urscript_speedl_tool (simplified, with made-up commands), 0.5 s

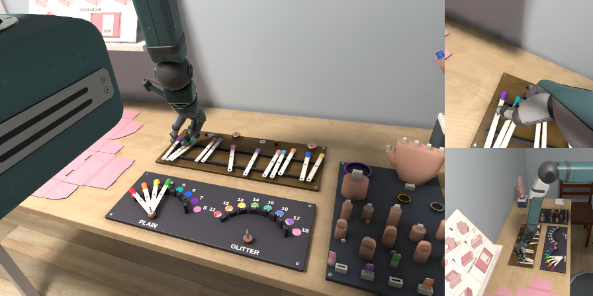R -140 444 687, -35 93 -13, 58 33 75, 0, tips 48 33 121, 20 44 119, 5 40 64. Base. Camera 1273, -5 56 83, 100 9 0

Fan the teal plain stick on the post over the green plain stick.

speedl(in_tool([-0.002, 0.006, 0.011, -0.02, -0.01, -0.01]), a=5)
rq_move(255)
set_thumb([0.000, 0.000, 0.000])
set_index([0.000, 0.000, 0.000])
set_middle([0.000, 0.000, 0.000])
set_base([0.000, 0.000, 0.000])
